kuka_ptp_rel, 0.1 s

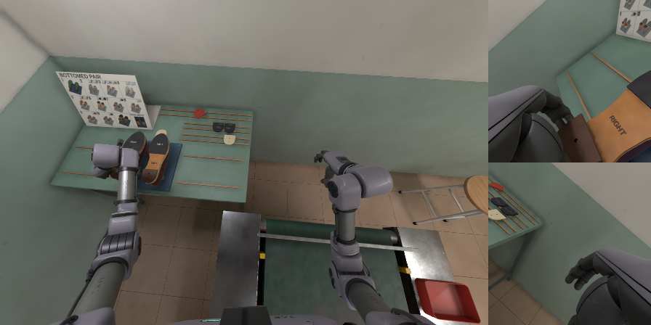R joints 1 16 134 13 -97 11, 430 -310 1057, 0 0 -100, 100 0 0, 71, tips 15 4 125, 24 89 125, 5 89 125, -11 40 66, -27 38 59. L joints 22 24 73 -14 -89 77, 501 567 951, -1 0 -100, -6 -100 0, 61, tips 15 -8 124, 24 -84 125, 5 -84 125, -12 -42 56, -28 -40 50. Torso joints 563. Base. Camera 218 -2 1652, 39 -2 -92, -4 -100 0

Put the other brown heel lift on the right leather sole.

L: PTP_REL {A1 0.07, A2 -0.24, A3 -0.95, A4 -0.25, A5 0.86, A6 0.27}
L: GRIP(45.6)
